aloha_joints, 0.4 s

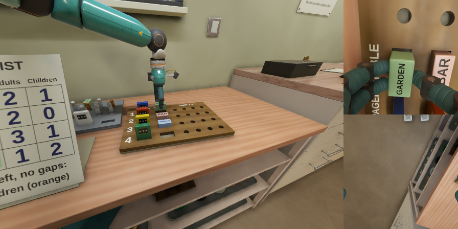R joints 128 72 -65 102 132 -115 -19, 318 -192 1294, 0 0 -100, 0 100 0, 126, tips 0 -75 146, 12 74 147, -12 74 147. L joints 61 79 -66 89 -91 72 -98, 459 435 842, 0 -1 -100, -52 -85 0, 22, tips 0 20 145, 12 -19 146, -12 -20 146. Torso joints 480. Base. Head 46 30. Camera 171 65 1058, 60 62 -51, 72 -70 0
[1.057, 1.379, -1.144, 1.546, -1.584, 1.263, -1.715, 0.18, 0.000, 0.020, 0.145, 0.012, -0.019, 0.146, -0.012, -0.020, 0.146, 2.239, 1.264, -1.137, 1.782, 2.306, -2.014, -0.331, 1.00, 0.000, -0.075, 0.146, 0.012, 0.074, 0.147, -0.012, 0.074, 0.147, 0.480, 0.000, 0.000, 0.000, 0.800, 0.532]

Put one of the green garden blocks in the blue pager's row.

[1.053, 1.377, -1.145, 1.546, -1.587, 1.257, -1.719, 0.06, 0.000, 0.010, 0.141, 0.012, -0.010, 0.143, -0.012, -0.012, 0.144, 2.238, 1.264, -1.138, 1.782, 2.306, -2.013, -0.332, 1.00, 0.000, -0.075, 0.146, 0.012, 0.074, 0.147, -0.012, 0.074, 0.147, 0.480, 0.000, 0.000, 0.000, 0.800, 0.532]
